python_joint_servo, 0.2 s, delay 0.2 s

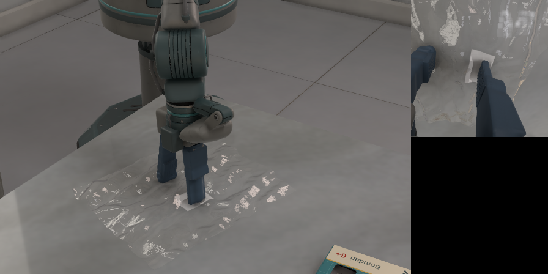R joints 7 77 71 7 28 48, 689 -67 463, 9 5 -99, 88 47 10, 67. Torso joints 25. Camera 1603 -235 1127, -84 17 -51, 20 98 0
arm.servo_j([0.125, 1.340, 1.231, 0.129, 0.487, 0.844])
arm.gripper.move(0.067)
torso.move(0.025)

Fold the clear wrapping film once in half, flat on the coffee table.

arm.servo_j([0.124, 1.349, 1.228, 0.132, 0.480, 0.840])
arm.gripper.move(0.055)
